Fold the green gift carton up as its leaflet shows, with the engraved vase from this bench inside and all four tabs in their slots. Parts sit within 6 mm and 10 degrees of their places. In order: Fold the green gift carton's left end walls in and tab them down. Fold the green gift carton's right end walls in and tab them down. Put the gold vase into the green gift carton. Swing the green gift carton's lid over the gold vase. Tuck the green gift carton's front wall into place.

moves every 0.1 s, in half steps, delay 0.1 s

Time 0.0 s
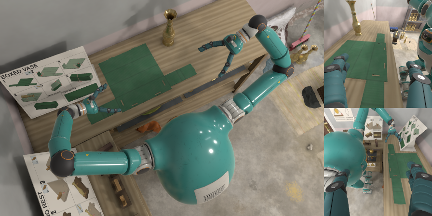C571 R560741384429554454445499584126t500425646i512574647m488574647e650761388 L442793359576540550554503416126t500575645i512426647m488426647e418727271

hold
R501494498 L500492500
R502478497502500501500e494492508 L500476500502500501500e502482494
R503460495e492478512 L501458498e500468490
R503448495502500501500e494464508 L501446498502500501500e499458487
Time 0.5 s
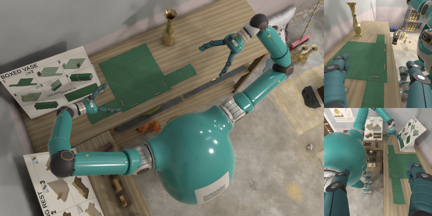C571 R561738384429554455445498584126t500425646i512574647m488574647e650760389 L442789359576540551554504416126t500575645i512426647m488426647e419725271

R502444497502502501500e494456505 L501442498502500501500e504456488
R503448499e494460505 L501448498e503458492
R503456499e493466507 L499456497e504456501
R502460501e485476514 L500460500e509452508
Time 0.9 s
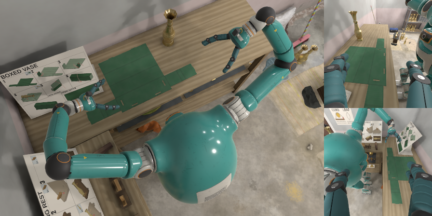C571 R561726383428554456446497584126t500425646i512574647m488574647e648751390 L442777358576540551554505416126t500575645i512426647m488426647e419716268

R498470506498500499500e475492522 L499472502498500499500e512452521
R494488508497500498500e466512528 L498494503497500498500e512462532
R494502508497500498500e467524526 L498508503497500498500e506482526
hold
